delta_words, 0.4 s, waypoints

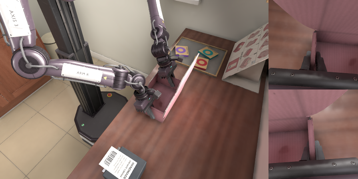R 84 657 391, 40 88 -27, -55 -1 -84, 9. L 206 643 577, 42 86 -27, -54 0 -84, 13. Base. Camera 679, -1 77 64, 100 1 0

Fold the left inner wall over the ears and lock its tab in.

R right 1 down 3 tipnear 1 tipright 1 close 1 L left 1 down 11 tipaway 0 close 5 B500500500
